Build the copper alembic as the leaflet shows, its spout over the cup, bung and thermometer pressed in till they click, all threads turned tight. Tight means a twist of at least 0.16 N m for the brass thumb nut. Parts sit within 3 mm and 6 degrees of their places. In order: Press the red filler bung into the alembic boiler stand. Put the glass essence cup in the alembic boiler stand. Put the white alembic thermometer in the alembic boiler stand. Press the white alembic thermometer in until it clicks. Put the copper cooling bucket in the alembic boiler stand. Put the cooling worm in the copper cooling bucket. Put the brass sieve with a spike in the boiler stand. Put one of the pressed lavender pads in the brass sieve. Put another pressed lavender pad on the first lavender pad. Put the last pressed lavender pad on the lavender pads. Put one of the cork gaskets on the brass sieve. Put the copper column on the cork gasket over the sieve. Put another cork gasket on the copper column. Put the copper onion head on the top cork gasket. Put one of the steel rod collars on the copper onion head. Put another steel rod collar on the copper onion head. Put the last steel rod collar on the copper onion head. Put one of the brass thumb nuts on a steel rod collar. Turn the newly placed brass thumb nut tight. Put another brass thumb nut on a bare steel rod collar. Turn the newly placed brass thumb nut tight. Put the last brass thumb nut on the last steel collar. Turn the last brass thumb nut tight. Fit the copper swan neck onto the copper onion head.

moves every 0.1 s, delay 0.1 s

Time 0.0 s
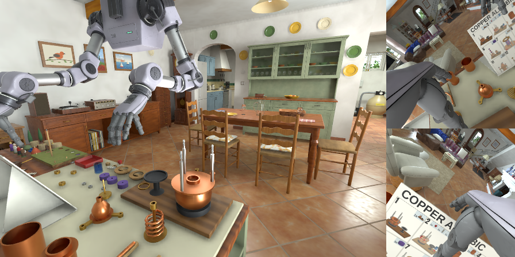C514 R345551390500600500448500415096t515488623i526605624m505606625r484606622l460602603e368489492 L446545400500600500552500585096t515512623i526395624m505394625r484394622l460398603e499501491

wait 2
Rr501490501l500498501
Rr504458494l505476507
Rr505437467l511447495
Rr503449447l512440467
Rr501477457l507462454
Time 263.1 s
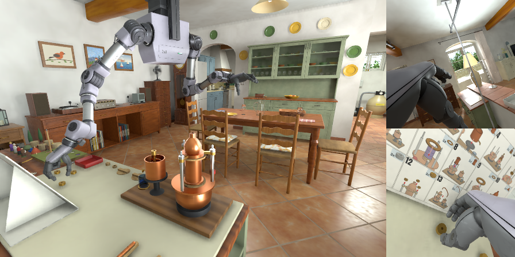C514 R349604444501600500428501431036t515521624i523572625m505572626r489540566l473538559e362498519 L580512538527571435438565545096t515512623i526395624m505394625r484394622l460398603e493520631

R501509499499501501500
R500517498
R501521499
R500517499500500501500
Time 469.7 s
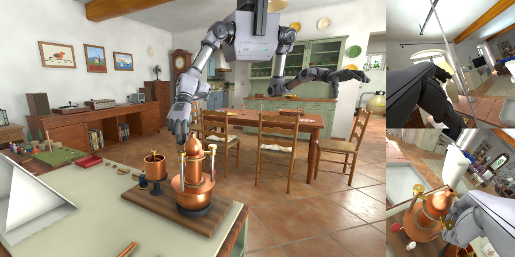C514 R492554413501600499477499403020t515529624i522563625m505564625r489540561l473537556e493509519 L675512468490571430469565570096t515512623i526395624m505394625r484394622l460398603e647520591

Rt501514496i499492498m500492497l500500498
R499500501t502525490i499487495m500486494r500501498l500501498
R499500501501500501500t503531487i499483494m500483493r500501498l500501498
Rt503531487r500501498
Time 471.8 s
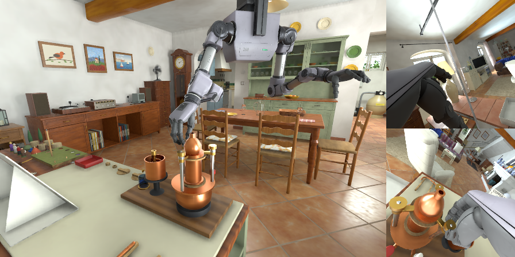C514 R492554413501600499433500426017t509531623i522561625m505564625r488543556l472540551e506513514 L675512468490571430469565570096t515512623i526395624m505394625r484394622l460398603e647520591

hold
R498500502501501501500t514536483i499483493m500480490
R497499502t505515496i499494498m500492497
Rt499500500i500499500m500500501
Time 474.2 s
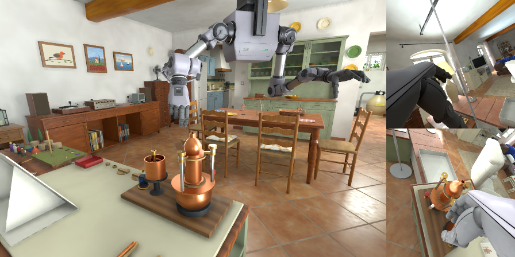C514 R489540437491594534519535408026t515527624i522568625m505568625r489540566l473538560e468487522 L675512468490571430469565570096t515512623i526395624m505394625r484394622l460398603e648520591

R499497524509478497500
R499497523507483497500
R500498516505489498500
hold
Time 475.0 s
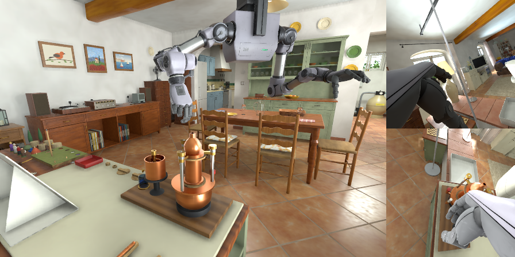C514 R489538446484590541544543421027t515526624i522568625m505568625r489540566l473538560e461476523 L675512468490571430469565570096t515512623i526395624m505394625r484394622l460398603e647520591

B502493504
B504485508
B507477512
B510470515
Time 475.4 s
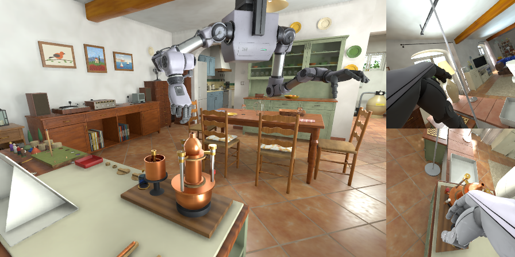C514 R486539442484590541545544422027t515526624i522568625m505568625r489540566l473538560e457476517 L672512467492571430468565569096t515512623i526395624m505394625r484394622l460398603e642520590

B512464518
B514457522
B516451525
B518445528
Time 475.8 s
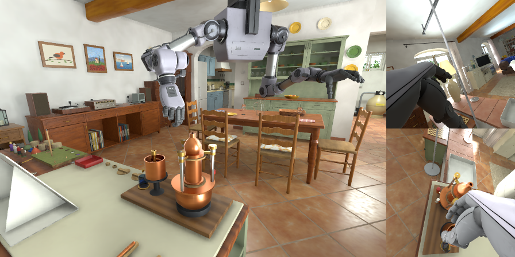C514 R479539426481590540550544425027t515526624i522568625m505568625r489540566l473538560e445476500 L663512463496571429464565567096t515512623i526395624m505394625r484394622l460398603e625520583

B520441531
R500500500 B521437533
B522435534
B523431535
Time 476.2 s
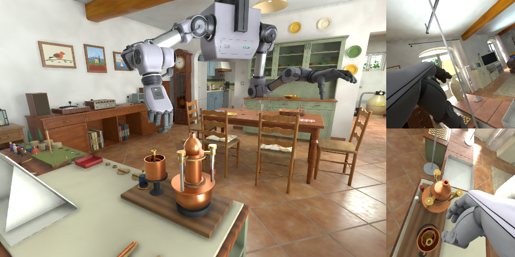C514 R470539402477590538557544430027t515526624i522568625m505568625r489540566l473538560e429476472 L649512455503571429458565563096t515512623i526395624m505394625r484394622l460398603e600520572

B523431535
B523430536
B524429537
B524430536
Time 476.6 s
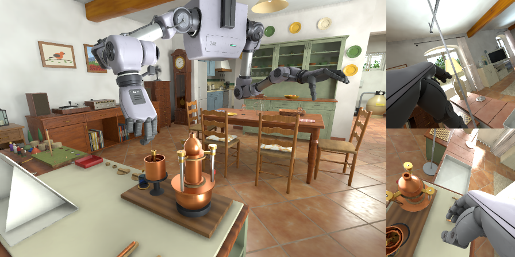C514 R461539373473590535564544436027t515526624i522568625m505568625r489540566l473538560e414476438 L634512445510571430451565558096t515512623i526395624m505394625r484394622l460398603e574520556

B523432535
B522434535
B521437533
B520442530
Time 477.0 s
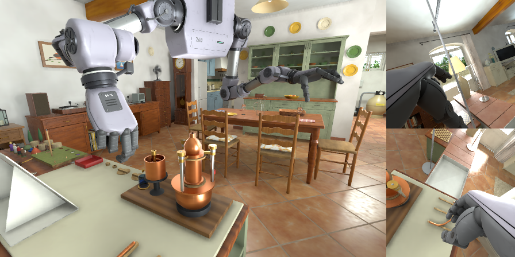C514 R457538345470590532570544443027t515526624i522568625m505568625r489540566l473538560e403476406 L622512434517571431446565553096t515512623i526395624m505394625r484394622l460398603e550520539

B518446528
B516452525
B514457522
B511464518
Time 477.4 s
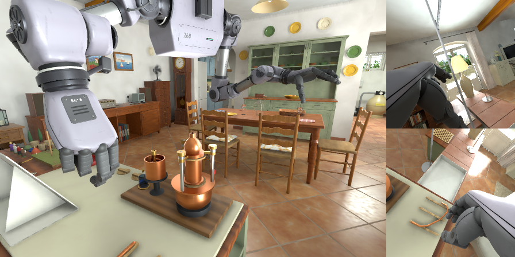C514 R455538324468590530574544448027t515526624i522568625m505568625r489540566l473538560e397476380 L613512425522571433442565549096t515512623i526395624m505394625r484394622l460398603e534520524

B509470516
B507478512
B505485508
B502493503
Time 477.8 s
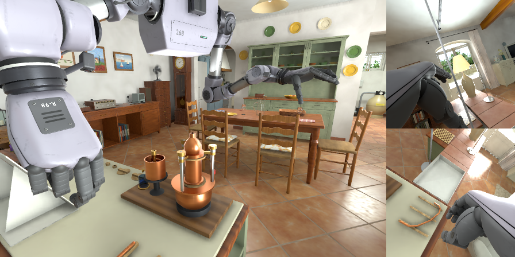C514 R455538313467590529576543451027t515526624i522568625m505568625r489540566l473538560e395476368 L609512421525571434440565547096t515512623i526395624m505394625r484394622l460398603e526520516

hold
hold
hold
hold
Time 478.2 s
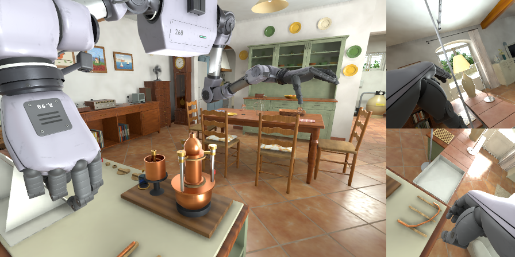C514 R455539313467590529576543451027t515526624i522568625m505568625r489540566l473538560e394476367 L609512421525571434440565547096t515512623i526395624m505394625r484394622l460398603e526520516

hold
R499512504500497498500
R499524508499493496500
R498533513499488494500
R498535515498485493500
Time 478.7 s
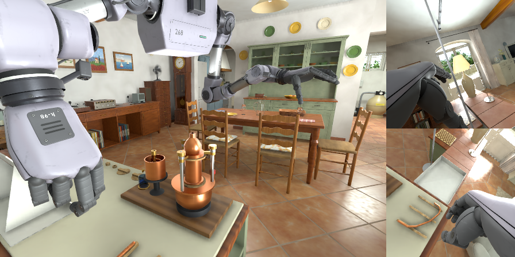C514 R455543315468591527579541455027t515526624i522568625m505568625r489540566l473538560e394478369 L609512421525571434440565547096t515512623i526395624m505394625r484394622l460398603e526520516

R497535515498484492500
R498533515498484491500
R498530513497483491500
R498529512497484492500
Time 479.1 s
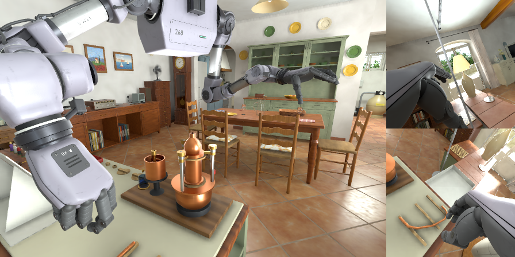C514 R454559321475595517593529475027t515526624i522568625m505568625r489540566l473538560e393485377 L609512421525571434440565547096t515512623i526395624m505394625r484394622l460398603e526520516

R497529512498483491500
R498529512498483491500
R497530510498483491500
R498532509498483492500
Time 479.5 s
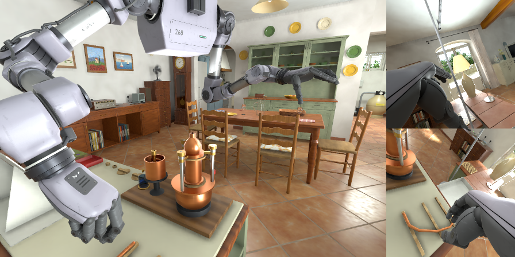C514 R453571326484598508599516498027t515526624i522568625m505568625r489540566l473538560e395491382 L609512421525571434440565547096t515512623i526395624m505394625r484394622l460398603e526520516

R498533508498483492500
R498535507497484492500
R498539505498484492500
R499541503498486493500
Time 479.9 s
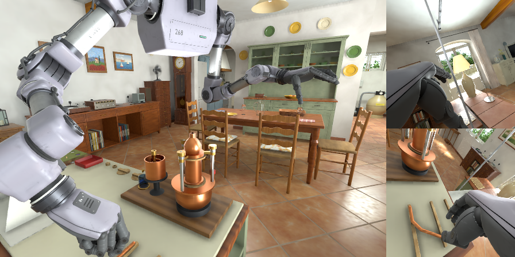C514 R453586329494600502598505521027t515526624i522568625m505568625r489540566l473538560e405500384 L609512421525571434440565547096t515512623i526395624m505394625r484394622l460398603e526520516

R500534501498491495500
R499525501499495498500
R499514500
hold
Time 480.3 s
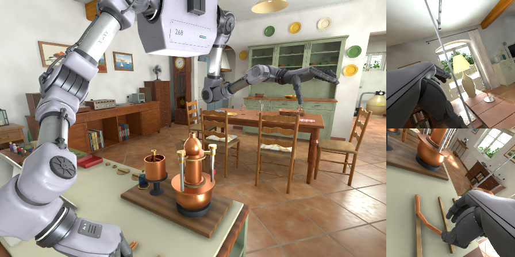C514 R453599329501600500595499532027t515526624i522568625m505568625r489540566l473538560e414506383 L609512421525571434440565547096t515512623i526395624m505394625r484394622l460398603e526520516

hold
hold
R500500500
hold
hold
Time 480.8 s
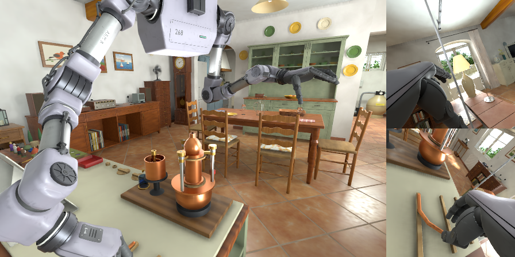C514 R453600329500600500595500533027t515526624i522568625m505568625r489540566l473538560e415506383 L609512421525571434440565547096t515512623i526395624m505394625r484394622l460398603e526520516

R501500500
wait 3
R499508501500501500500
R499517501
R499521501
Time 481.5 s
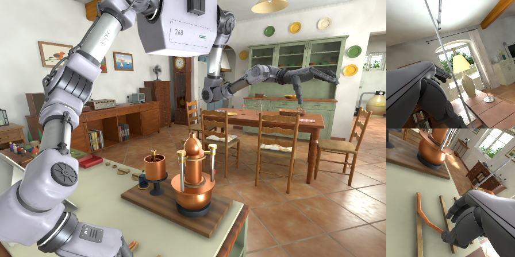C514 R453602329500600500595500532027t515526624i522568625m505568625r489540566l473538560e418507382 L609512421525571434440565547096t515512623i526395624m505394625r484394622l460398603e526520516

R500519500
R500514500
R500509500
R499505500
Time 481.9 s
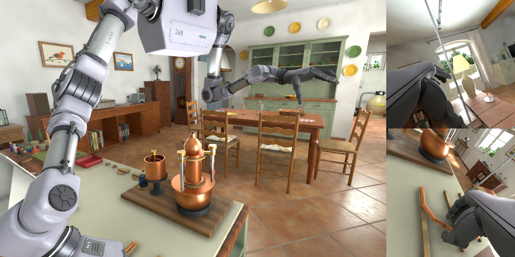C514 R453609330500600500595499532027t515526624i522568625m505568625r489540566l473538560e425509379 L609512421525571434440565547096t515512623i526395624m505394625r484394622l460398603e526520516

R500502500
hold
Rt500501500i500499500m500499500
Rt500504500i500496500m500495500
hold
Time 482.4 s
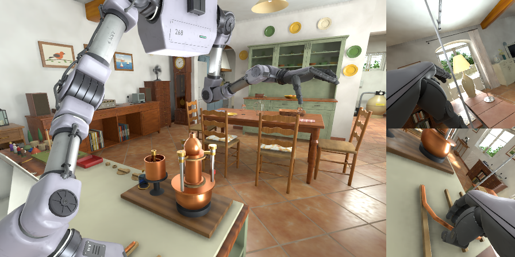C514 R453610330500600500595500532026t515527624i522567625m505567625r489540566l473538560e426509379 L609512421525571434440565547096t515512623i526395624m505394625r484394622l460398603e526520516

Rt500504500i500496500m500495500
Rt500504500i500496500m500495500
Ri500496500m500495500
Rt500504500i500496500m500495500
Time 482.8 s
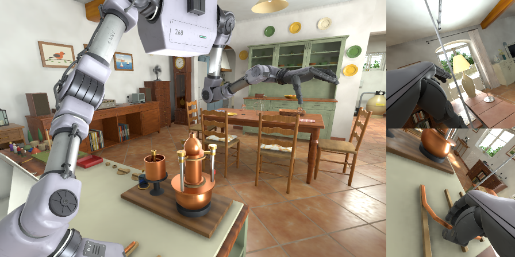C514 R453610330500600500595500532016t515531624i522563625m505561625r489540566l473538560e426509379 L609512421525571434440565547096t515512623i526395624m505394625r484394622l460398603e526520516

Rt500504500i500496500m500495500
Rt500504500i500496500m500495500
Rt500499500i500495500m500500499
Ri500495500m500501499
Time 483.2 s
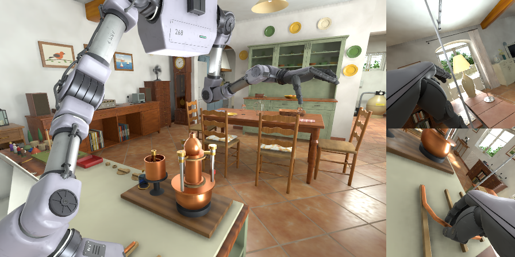C514 R453610330500600500595500532008t515534625i521557625m505556626r489540566l473538560e426509379 L609512421525571434440565547096t515512623i526395624m505394625r484394622l460398603e526520516

Rt500502500i500498500m500499500
Rt501514496i500496498m500493498r500500498l500500499
Rt503525491i499492496m500488495r500500497l500500497
Rt504531486i499487493m500486492r500500497
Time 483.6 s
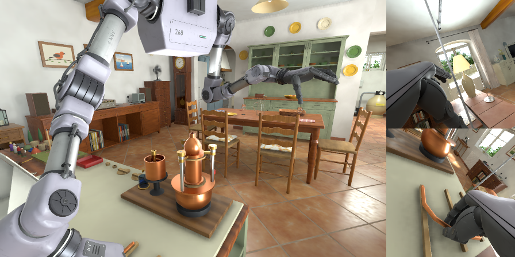C514 R453610330500600500595500532006t515535624i521556625m505556625r489540565l473538559e426509379 L609512421525571434440565547096t515512623i526395624m505394625r484394622l460398603e526520516

Rt504529487i499486494m500486492r500500497
Rm500485492r500500497l500500498
Rr500500497l500500498
Ri499485494r500500497l500500498
